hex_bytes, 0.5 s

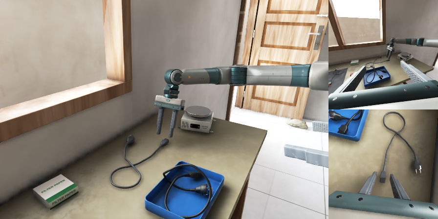R 16 503 972, -13 95 -28, -90 0 44, 50. L 320 244 464, -59 25 77, 77 -12 63, 128. Camera 563, 1 37 93, 100 -3 0

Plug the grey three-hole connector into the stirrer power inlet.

7FD82596F7EE816825A238007FF7FF801800800000
